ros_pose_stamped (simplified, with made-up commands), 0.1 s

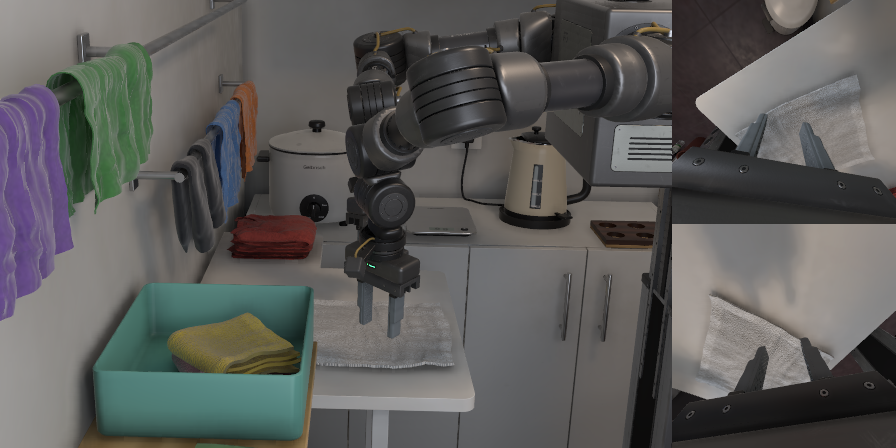R 449 -26 84, 0 14 -99, -75 -66 -9, 46. L 449 248 84, 0 -13 -99, 74 -66 9, 46. Base. Camera 497 1540 645, 2 -95 -30, -100 -2 1
right_pose: {position: {x: 0.4491, y: -0.0261, z: 0.0836}, orientation: {x: -0.910, y: 0.409, z: 0.028, w: 0.062}}
right_gripper: {position: 0.0457}
left_pose: {position: {x: 0.4492, y: 0.2476, z: 0.0842}, orientation: {x: 0.911, y: 0.407, z: -0.027, w: 0.060}}
left_gripper: {position: 0.0461}
base: {forward: 0.0000, left: 0.0000, turn_left: 0.000}

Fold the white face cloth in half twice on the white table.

right_pose: {position: {x: 0.4776, y: -0.0211, z: 0.0716}, orientation: {x: -0.873, y: 0.484, z: 0.025, w: 0.050}}
left_pose: {position: {x: 0.4772, y: 0.2411, z: 0.0723}, orientation: {x: 0.875, y: 0.482, z: -0.021, w: 0.045}}
base: {forward: 0.0001, left: 0.0000, turn_left: 0.000}
